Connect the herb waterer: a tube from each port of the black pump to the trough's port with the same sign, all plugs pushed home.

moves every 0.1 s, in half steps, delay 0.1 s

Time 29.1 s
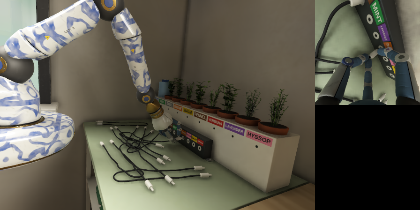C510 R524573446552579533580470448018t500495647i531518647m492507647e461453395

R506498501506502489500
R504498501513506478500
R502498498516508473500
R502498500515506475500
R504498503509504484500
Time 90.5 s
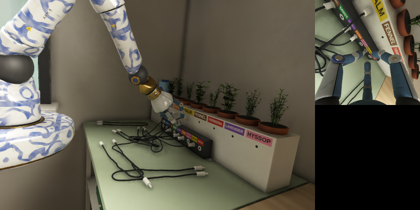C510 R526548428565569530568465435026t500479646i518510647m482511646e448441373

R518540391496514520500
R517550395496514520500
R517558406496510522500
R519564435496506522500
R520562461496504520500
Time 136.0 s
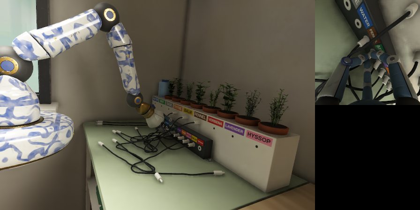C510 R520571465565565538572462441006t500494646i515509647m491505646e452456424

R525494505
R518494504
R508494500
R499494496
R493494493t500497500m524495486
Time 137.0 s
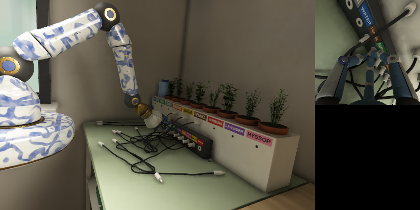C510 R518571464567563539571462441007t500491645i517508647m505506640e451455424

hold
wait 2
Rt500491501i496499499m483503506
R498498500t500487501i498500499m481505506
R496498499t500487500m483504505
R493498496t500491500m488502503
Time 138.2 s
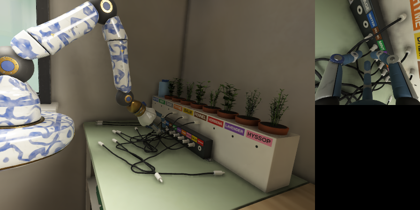C510 R511567461565561545574460447022t500477646i515508646m484509646e449450420

R449466490504446493500
R464474497501444496500
R469478500500442498500e509490447
R475482501500442500500e509496457
R477486501498442500500
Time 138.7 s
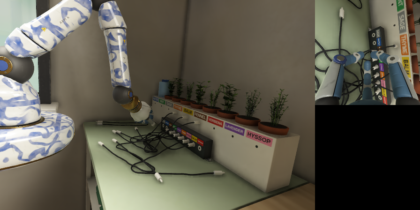C510 R495557459536556575589455491019t500482646i515508646m485509646e450444404

R477490501496440499500
R475492503494438501500
R474494507492434500500
R469496512490428498500
R460504514486422497500
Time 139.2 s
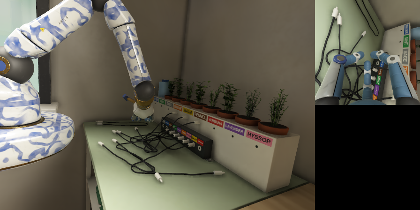C510 R486555461489560579579457544019t500482646i515508646m485509646e453446399

R451512519481418494500
R440528525472424488500
R433544529465434481500
R437554530466452477500
R452556525470470478500
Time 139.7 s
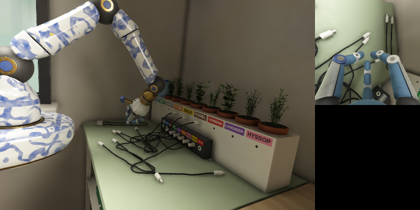C510 R472561465454576545532467589019t500482646i515508646m485509646e452451416

R468544516480484486500
R483530511489494492500
R493516505
hold
hold
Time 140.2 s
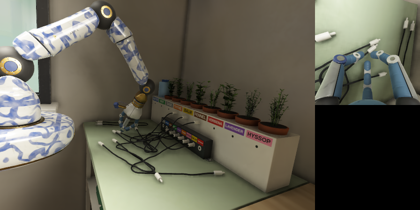C510 R464572468458587525515480597019t500482646i515508646m485509646e447453427

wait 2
R498506502
R495512505
R492520509
R490526508
R491522506
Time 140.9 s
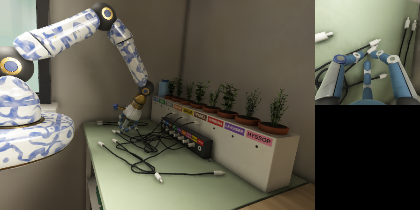C510 R463575469458587525515479597019t500482646i515508646m485509646e447455428

R495514503
hold
R500504500500502500500
Rt500500501
Rm499500501
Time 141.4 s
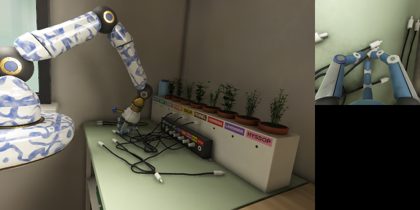C510 R462578470458587525516479597018t500483646i515508646m486509646e448456429

Rt500507500i510506500m509494499
Rt500522496i513507498m516490495
Rt500520497i514508499
Rt500518495i512507500
Rt500515492i506504501
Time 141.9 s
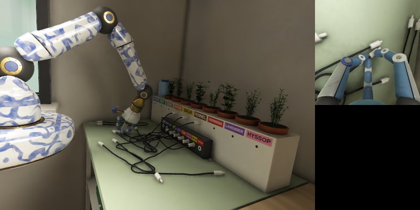C510 R462578470458587525516479597013t500494646i524513645m493507646e448457430

Rt500507494i502501501
Rt500500497
Rt500499498
Rt500500498i499500500
hold
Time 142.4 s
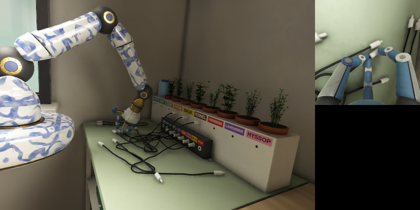C510 R462578470459587525516479597018t500494646i532518646m493506646e448457430

hold
hold
R500482498504504501500
R504462499507512504500
R516444503519530508500
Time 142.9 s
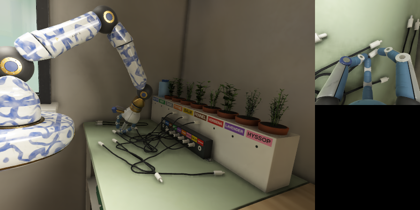C510 R462577470459587527517478596019t500493646i531518646m493505646e448455429

R529436508526550513500
R534446511524566513500
R532466513516574509500e499468445
R530480512511576508500
R526488511507572507500
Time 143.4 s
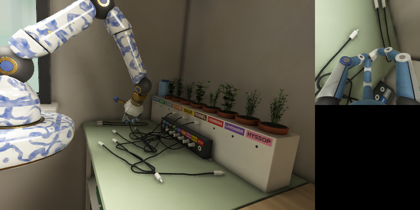C510 R469563474474576559562466571019t500493646i531518646m493505646e448446414

R522494511505564505500
R518496510504558503500
R518498510504554503500
R518500512502552502500
R520500512502550502500
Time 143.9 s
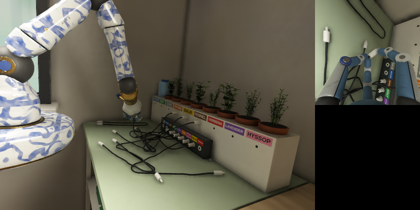C510 R476561477507573568591467526019t500493646i531518646m493505646e445442411

R520502512502550502500
R526504513502554502500
R531508519499556504500e453506570
R540516524495556503500
R551522531493554505500
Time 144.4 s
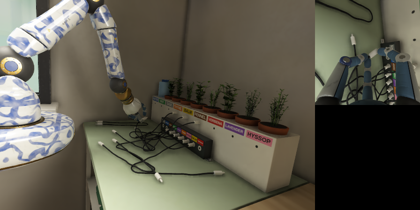C510 R484563480539573556592470475019t500492646i531518646m493505646e436442424

R554530534491544506500
R553534531489532504500
R540528524492518500500
R525516517496510499500
R515506507
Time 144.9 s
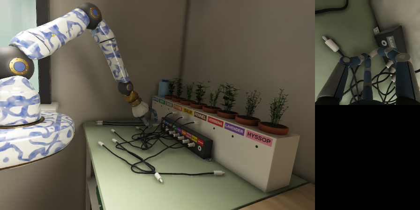C510 R498570487552579534580470447019t500492646i531518646m493505646e429452442

R505502503
hold
hold
hold
hold
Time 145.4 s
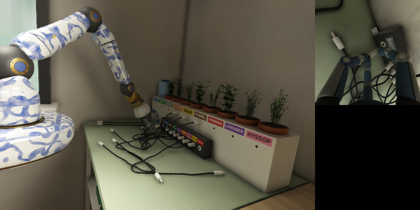C510 R499571488553579532578469446019t500492646i531518646m493505646e429454444

hold
hold
hold
R507500504
R513502507500498500500
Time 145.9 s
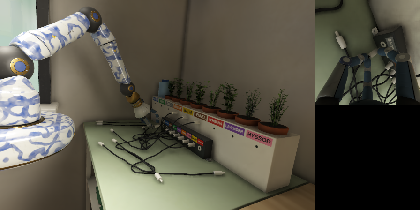C510 R499571488553579532578469446019t500492646i531518646m493505646e429454444

R513502505
R511500504
R505500503
hold
hold
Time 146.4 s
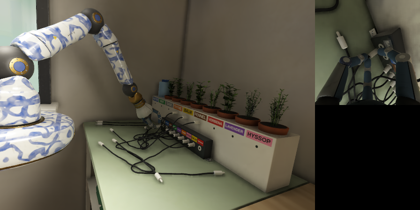C510 R502572489553579532579469447019t500492646i531518646m493505646e431455444

hold
hold
hold
hold
R505500503
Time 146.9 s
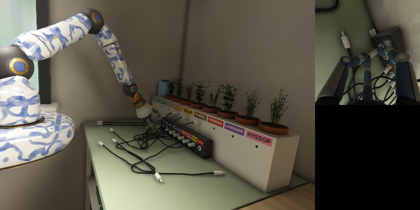C510 R502572489553579533579469447019t500492646i531518646m493505646e431455444

R513500507
R515496507
R511492506500500498500
R505494505507500487500
R502500502515502477500
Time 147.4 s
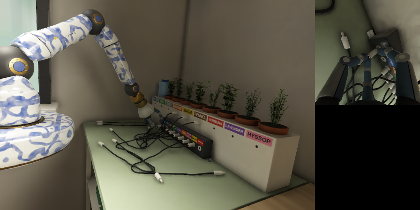C510 R504571490553579532579469447019t500492646i531518646m493504646e432456444

R502506500518504471500e469530541
R502508500516506471500
R502504502510504480500
hold
hold
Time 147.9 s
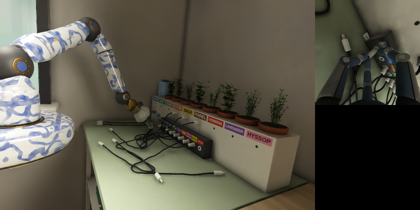C510 R504572491568562539570461441019t500492646i531518646m493504646e425462452

R505498503
hold
hold
hold
hold
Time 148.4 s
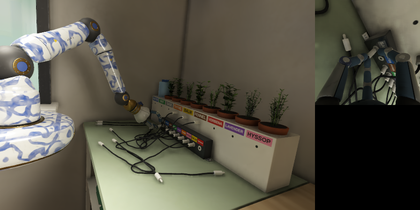C510 R504572491569561540569460440019t500492646i531518646m493504646e425462453

Ri485491501
hold
Ri487492500
hold
hold
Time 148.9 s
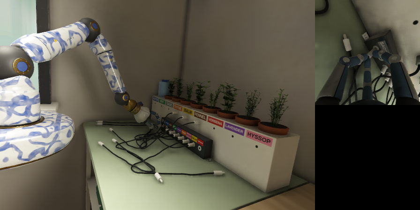C510 R504572491569561540569460440009t500492646i518510647m493504646e425462453

hold
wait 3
R504492501
R504488501
R508492502
R511496504
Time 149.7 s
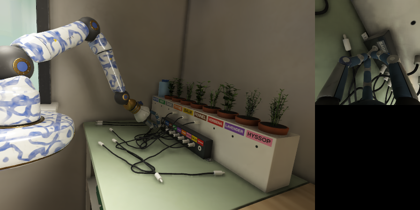C510 R504570490569561540569460440007t500492646i515509647m493504646e424461452

R516498509
R524498513
R532498515
R536496513m510496495
R532496513503500496500t500511496
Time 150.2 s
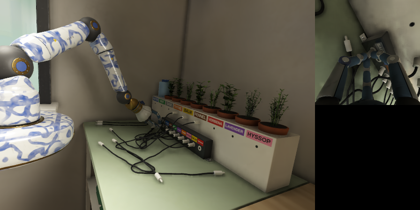C510 R506570491569561539570460440008t500490646i515509647m492502646e426462452

Rt500518493
Rt500523489
Rt500526485
Rt500528482
Rt500529480
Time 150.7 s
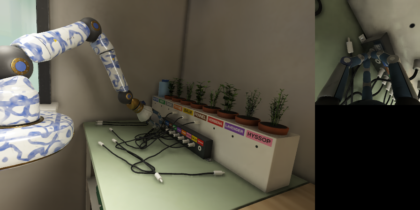C510 R507570492568561540570460441007t500492647i515509647m491503646e427462451

R523494507
R516494503
R506494499
R499494496
R493494493t500498499
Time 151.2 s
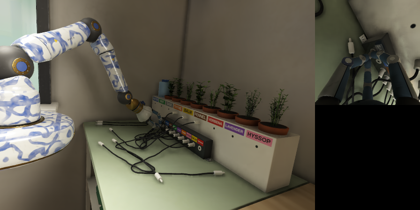C510 R507571492569561540570460441005t500497645i515509647m492506646e426462452

R494494491t500496498
Rt500497497
R495500495t500502498
Rt500504499
Rt500505500
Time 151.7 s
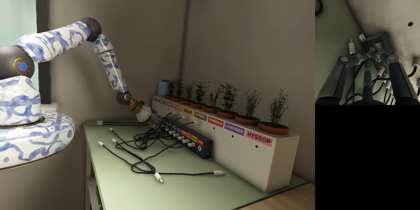C510 R506570491570560540569460440008t500491645i515509647m493505647e426461452

hold
Rt500493501i497499500m494501499
R498498498t500488501i500500499m490503499
R500498500t500487501m489502499
R500498500t500494500i501501500m493502500
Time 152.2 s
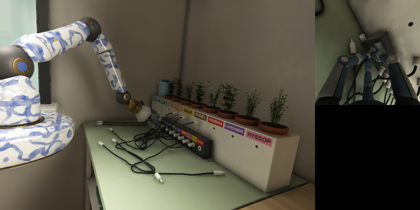C510 R506570491570560540569460440013t500486646i514508647m489507646e426461452

R496498497t500501500m499501501
R493494496498496500500
R487488495494492501500m502500500
R480480496485484505500
R474476497476476507500
